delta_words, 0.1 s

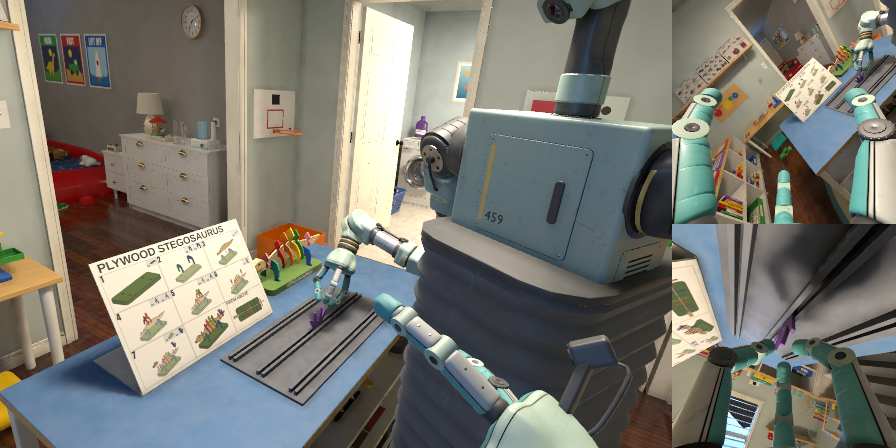R 12 560 980, -33 77 -55, 85 0 -52, 24, tips 0 -20 147, 17 10 146, -17 10 147. L 80 237 285, -60 7 79, 79 16 59, 142, tips 0 82 147, 71 -41 147, -71 -41 147. Base. Camera 652, 2 32 95, 100 -7 0

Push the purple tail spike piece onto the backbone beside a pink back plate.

R left 2 down 12 near 4 close 1t500500500i500501500m500500500 L right 0 tipaway 0 B500500500
